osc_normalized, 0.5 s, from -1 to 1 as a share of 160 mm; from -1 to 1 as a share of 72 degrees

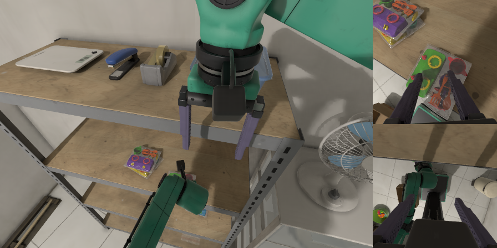R 329 20 418, 0 0 -100, 0 -100 0, 80. L 433 122 30, 48 32 -82, 58 -82 2, 49. Camera 132 18 656, 70 17 -69, 24 -97 0

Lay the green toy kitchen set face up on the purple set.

[0.001, 0.002, -0.001, 0.000, 0.000, 0.000, -1.00, -0.157, 0.070, 0.166, 0.108, -0.025, -0.112, -0.24]
